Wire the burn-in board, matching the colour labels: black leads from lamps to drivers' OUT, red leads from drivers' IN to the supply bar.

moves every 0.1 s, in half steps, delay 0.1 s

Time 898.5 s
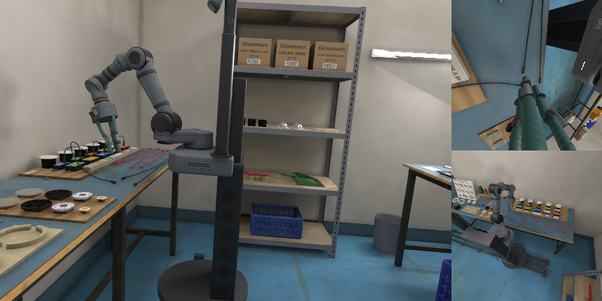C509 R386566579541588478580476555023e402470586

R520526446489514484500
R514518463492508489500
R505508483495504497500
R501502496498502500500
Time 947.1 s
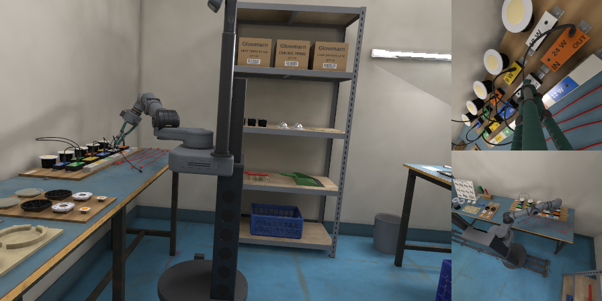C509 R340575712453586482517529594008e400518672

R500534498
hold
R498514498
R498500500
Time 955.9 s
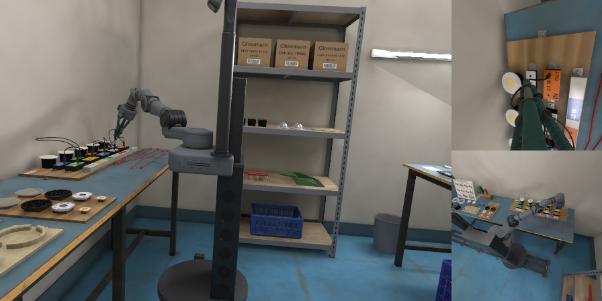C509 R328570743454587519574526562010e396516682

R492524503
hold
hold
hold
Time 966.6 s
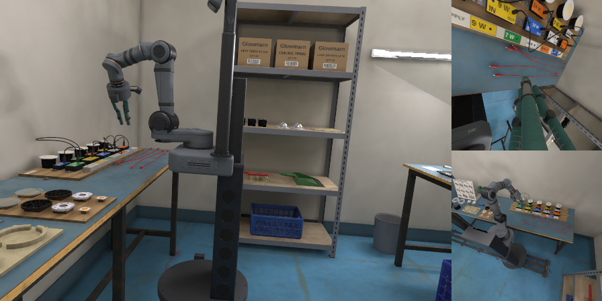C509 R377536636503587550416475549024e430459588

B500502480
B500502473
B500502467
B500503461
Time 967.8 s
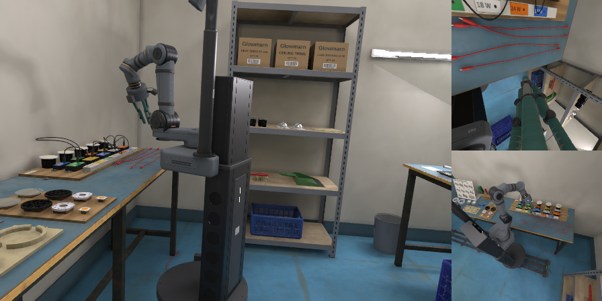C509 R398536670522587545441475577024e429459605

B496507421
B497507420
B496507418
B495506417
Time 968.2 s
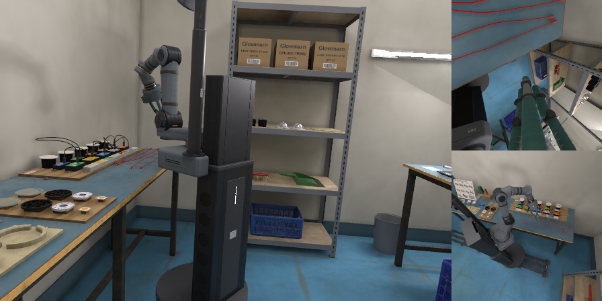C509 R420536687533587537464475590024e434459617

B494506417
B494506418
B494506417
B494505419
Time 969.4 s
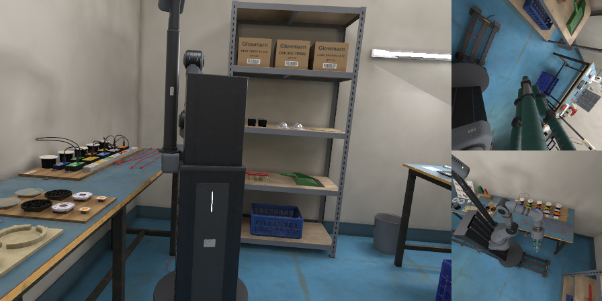C509 R494536697549587508529475592024e459459634

B496501452
B497501458
B498500464
B498500471
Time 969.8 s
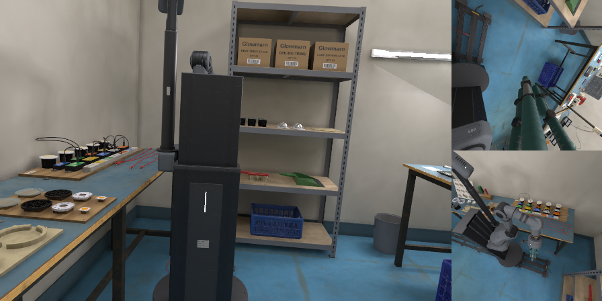C509 R512536692550587500544475587024e468459635

B498500478
B499500484
B499500491
hold
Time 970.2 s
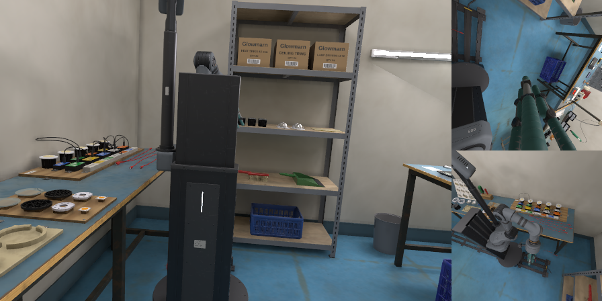C509 R519536689550587497549475584024e471459636

hold
hold
hold
hold
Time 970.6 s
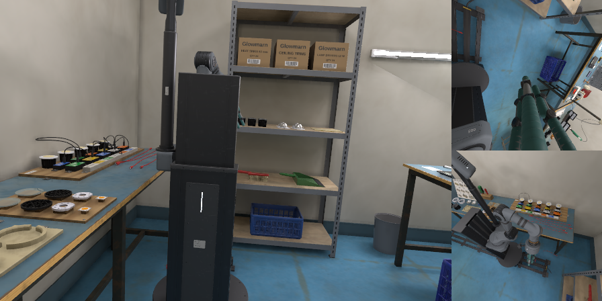C509 R519536689550587497549475584024e470459635

hold
R500502500
R500508500e500508500
R500514500e500516500
R500520500e500522500
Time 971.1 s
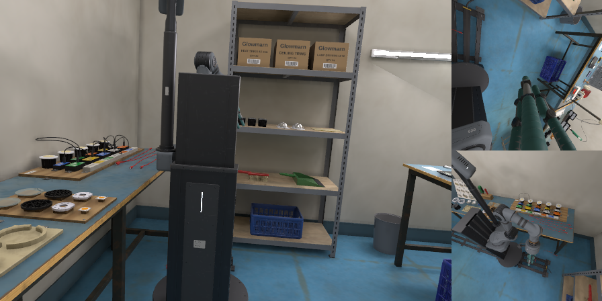C509 R519538689550587497549475584024e471461636

R500524500e500526500
R500532500e500532500
R500538500e500538500
R500544500e500540500
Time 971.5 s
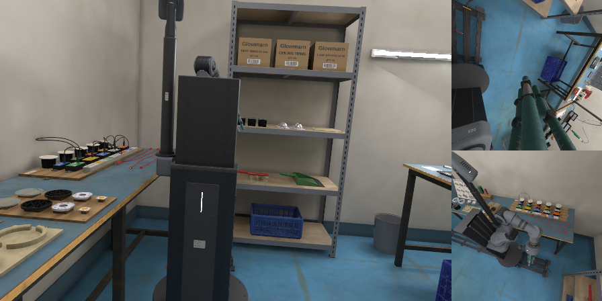C509 R519544689550587497549475584024e471468636

R500550500e500540502
R500548500e500540502
R500540500e500540500
R500540500e500540500
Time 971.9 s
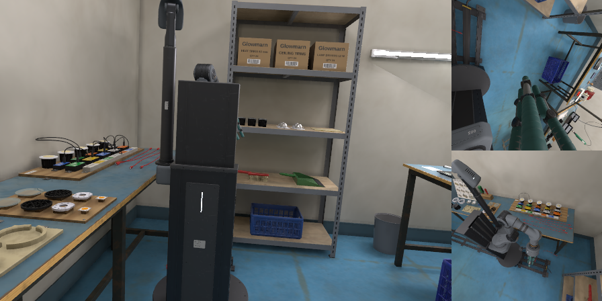C509 R519553689550587497549475584024e471474636

R500540500e500540500
R500540500e500540500
R500540500e500540500
R500538500e500540498
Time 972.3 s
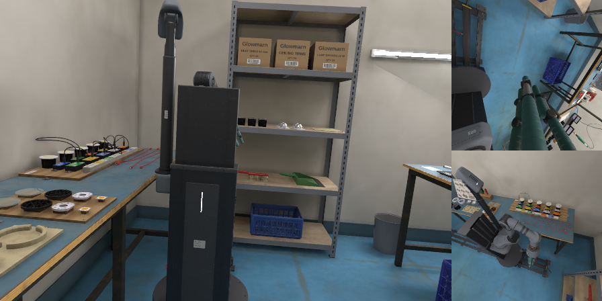C509 R519562689550587497549475584024e471483636

R500540500e500540500
R500538500e500540500
R500536500e500540498
R500540500e500542500
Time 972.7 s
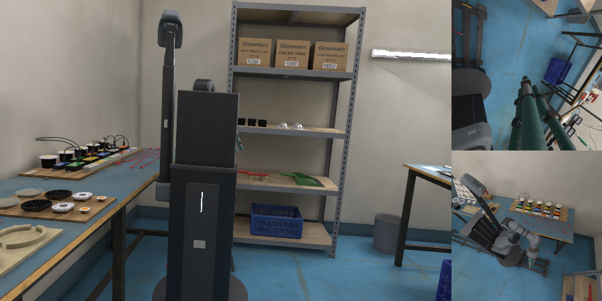C509 R519571689550587497549475584024e471492636

R500546500e500542500
R500544500e500542500
R500540500e500542498
R500540500e500540500
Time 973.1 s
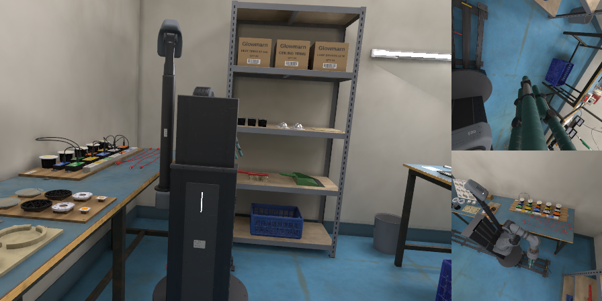C509 R519582689550587497549475584024e471504636

R500540500e500540500
R500540500e500540500
R500538500e500540500
R500538500e500540500
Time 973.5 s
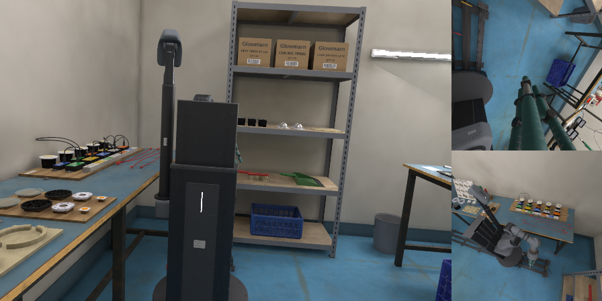C509 R519591689550587497549475584024e471513636

R500538500e500540498
R500542500e500540500
R500540500e500540500
R500542500e500540500
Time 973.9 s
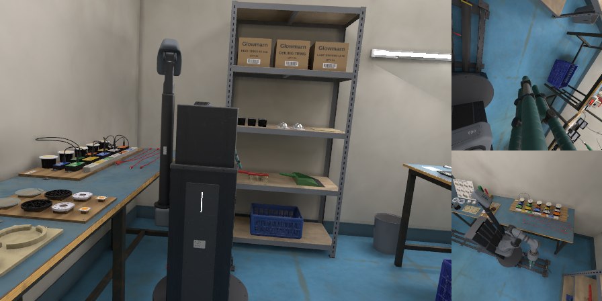C509 R519598689550587497549475584024e471519636

R500540500e500540500
R500540500e500540500
R500536500e500540498
R500542500e500542500
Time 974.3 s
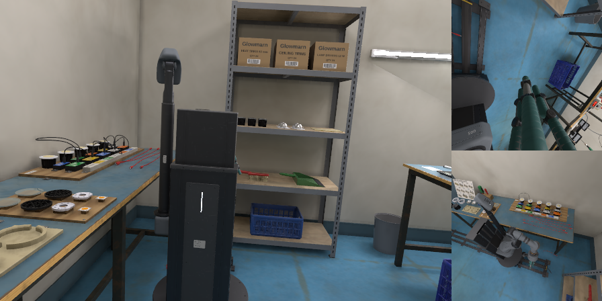C509 R519608689550587497549475584024e471530636

R500542500e500542500
R500542500e500540500
R500538500e500540500
R500540500e500540500
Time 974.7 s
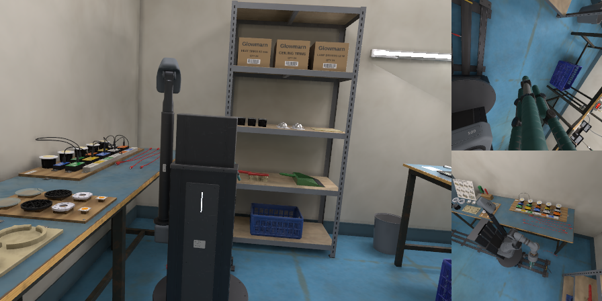C509 R519616689550587497549475584024e471537636

R500540500e500540500
R500540500e500540500
R500540500e500540500
R500540500e500540500
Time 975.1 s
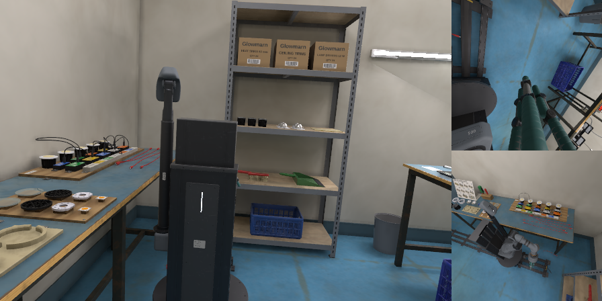C509 R519625689550587497549475584024e471546636

R500536500e500540498
R500532500e500542498
R500526500e500536498
R500520500e500524498
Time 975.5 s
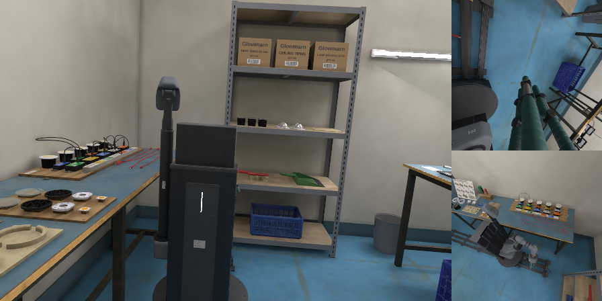C509 R519633689550587497549475584024e470555636

R500512500e500514500
R500506500
hold
hold
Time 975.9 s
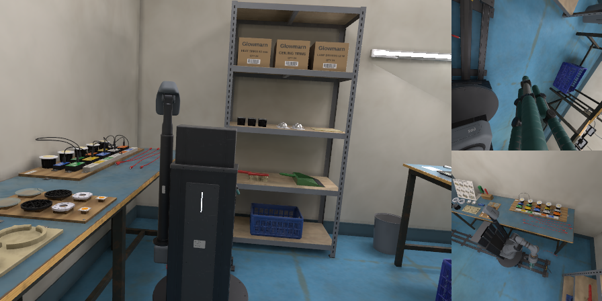C509 R519636689550587497549475584024e470559635

hold
R500504500
R500510500e500508500
R500520500e500520500
R500530500e500532500
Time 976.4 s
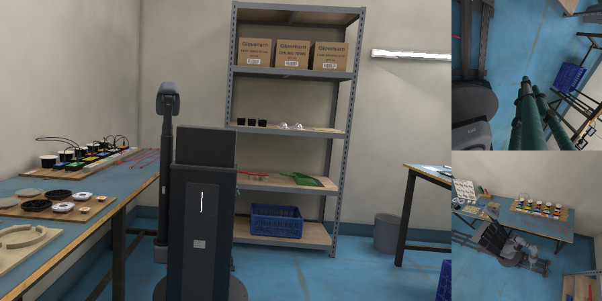C509 R519639689550587497549475584024e470561636

R500540500e500538500
R500550500e500540502
R500548500e500540502
R500542500e500540500
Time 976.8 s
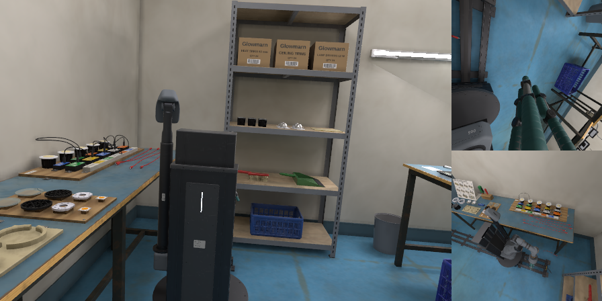C509 R519649689550587497549475584024e471570636

R500538500e500540498
R500540500e500540500
R500542500e500540500
R500542500e500540500
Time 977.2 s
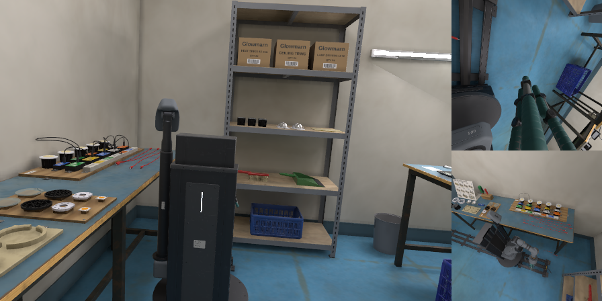C509 R519658689550587497549475584024e470578636

R500538500e500540500
R500538500e500540500
R500540500e500540500
R500540500e500540500
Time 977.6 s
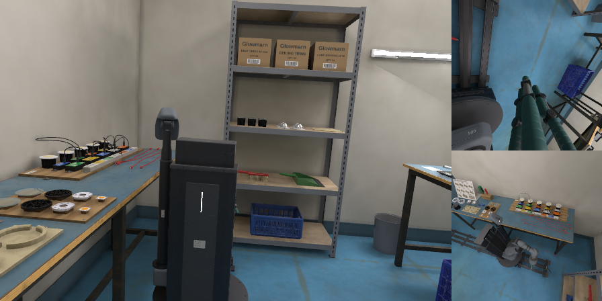C509 R519666689550587497549475584024e470587636

R500540500e500540500
R500540500e500540500
R500540500e500540500
R500538500e500540500
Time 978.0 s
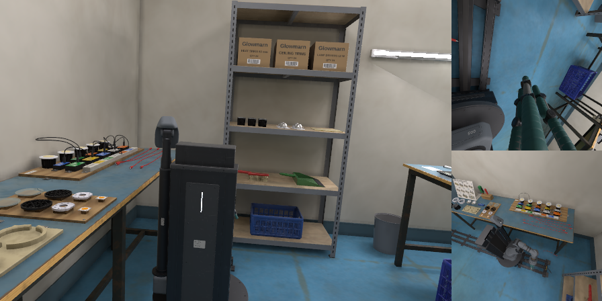C509 R519674689550587497549475584024e470594636

R500534500e500540498
R500528500e501540496
R500516500e502528498
hold
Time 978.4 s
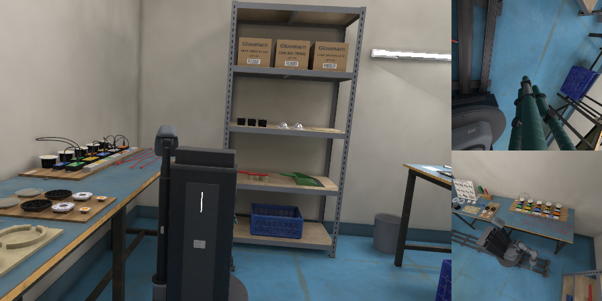C509 R519681689550587497549475584024e471603636

R500502500
hold
hold
hold
R495528505499500496500
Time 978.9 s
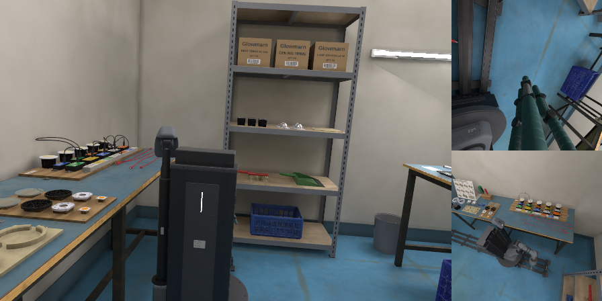C509 R519681689550587497549475584024e471604635

R491560508499502494500
R486590512500502490500
R482612515500502486500
R479624518499502484500
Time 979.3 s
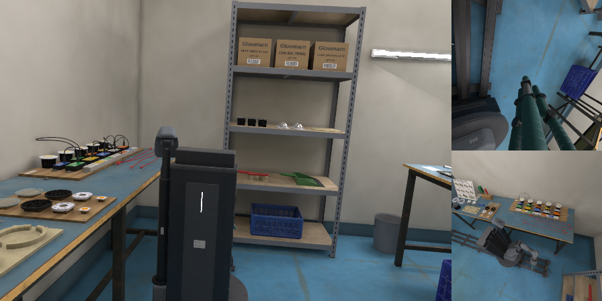C509 R517696691555583495548472583024e469606647

R477626518500504486500
R466624518500504486500
R459620519499504484500
R441610522499506482500
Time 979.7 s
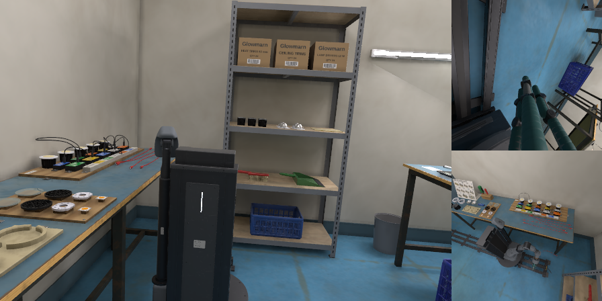C509 R511724695565575492548468582024e462620674

R425598523499508482500
R407582523499506484500
R398564521500506488500
R403544516501506492500
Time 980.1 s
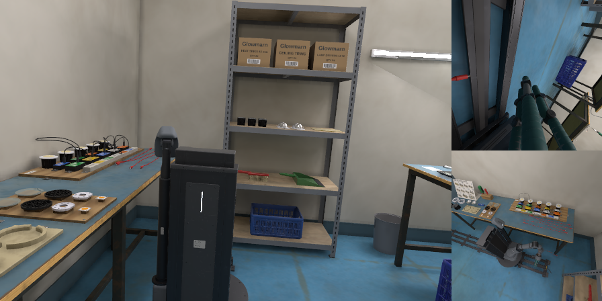C509 R494744700575565486547463580024e442643688

R417530512499504494500
R438518508500504498500
R456512505500502500500
R478506504
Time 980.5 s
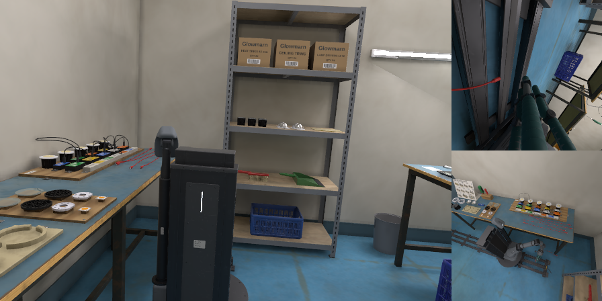C509 R477750702577562483549461578024e432653689

hold
hold
R502500500500500500500
hold
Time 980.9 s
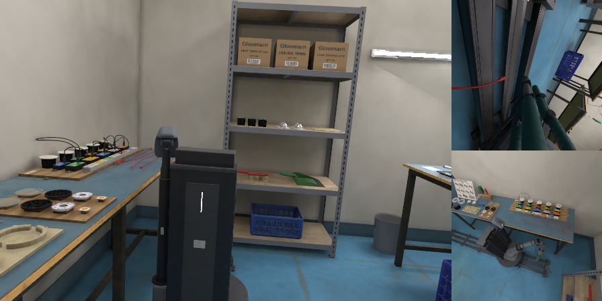C509 R476750702577562483549461578024e431653688

R500502500
R495520493
R491538485
R491538485
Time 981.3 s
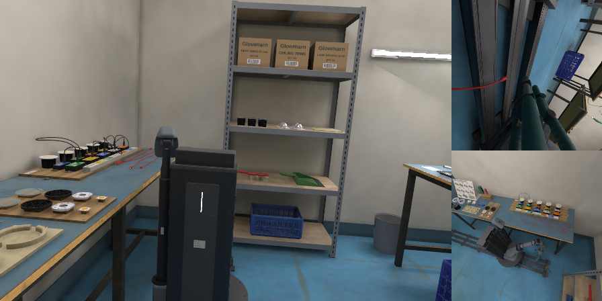C509 R475754701577561483548461578024e430657689

R492528489
R495516493
hold
R500500500
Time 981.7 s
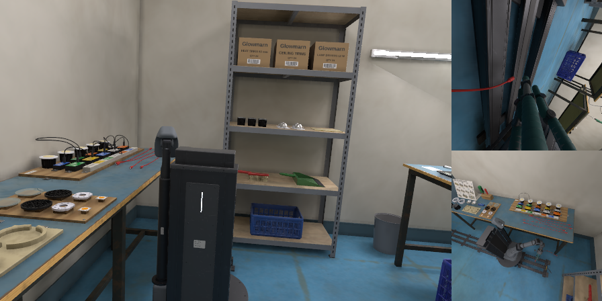C509 R474758699577561483548461578024e428660689

hold
R500504498500500502500
R500528488501498508500
R500550478503496516500
R498552478503496516500
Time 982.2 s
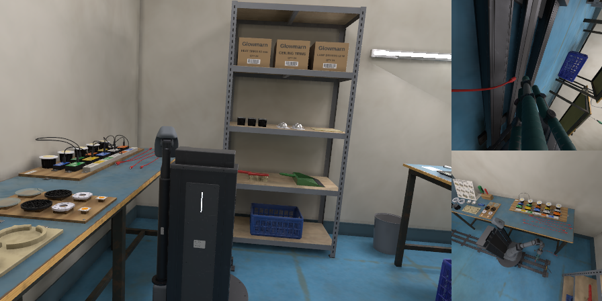C509 R474761698576563484549461578024e428660689

R498542486502498510500
R501530492
R502518498500500502500
R500508500
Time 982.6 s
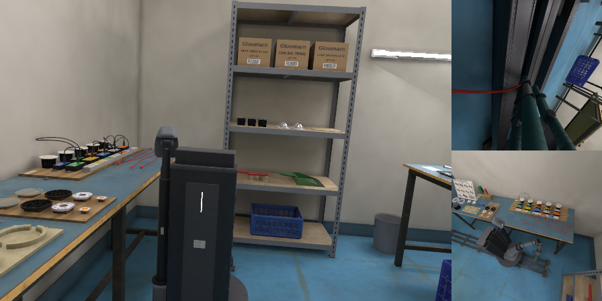C509 R474771694571569486550464579023e429663690

hold
R498504502
hold
R498502502502500500476
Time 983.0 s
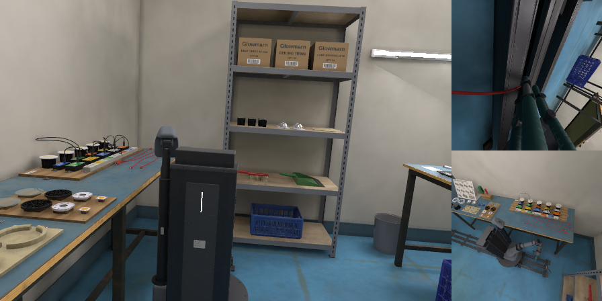C509 R474771694571569486550464579023e429663690

hold
hold
hold
hold
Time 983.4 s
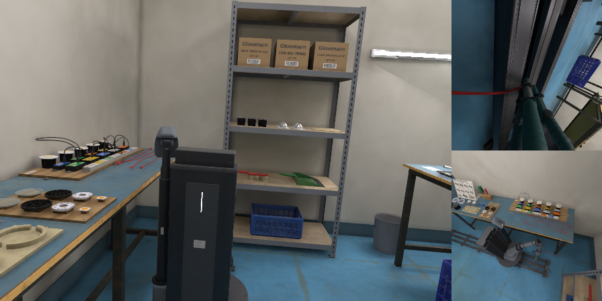C509 R474771694571569487550464578011e428664690

hold
hold
hold
R512480500
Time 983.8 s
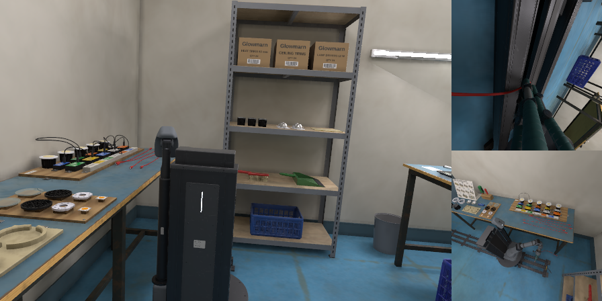C509 R474771694571569487550464578010e428664690

R528458499
R550440498
R568430497498500498500e554434493
R583430497497500496500e562440496
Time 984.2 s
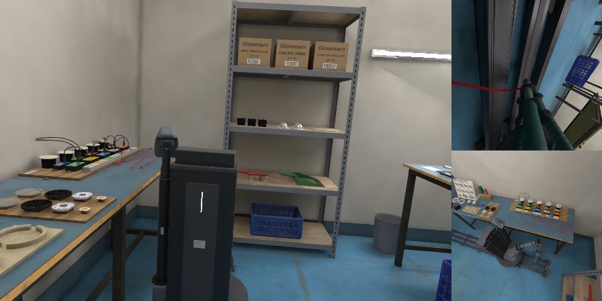C509 R482761694570570487550464578010e437651689

R586436494499498494500
R588438494
R586434492499498494500
R578428491
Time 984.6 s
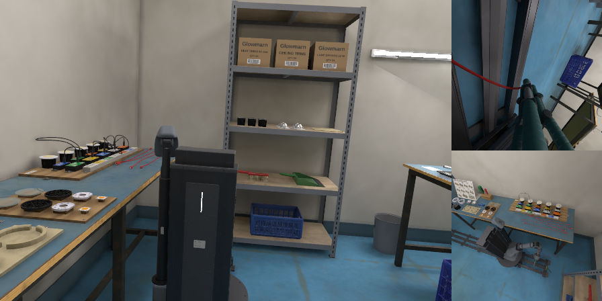C509 R501747693572569487549464579010e452637687

R568418493499498496500
R559410490500496498500
R549406490499496496500
R541400491499496494500
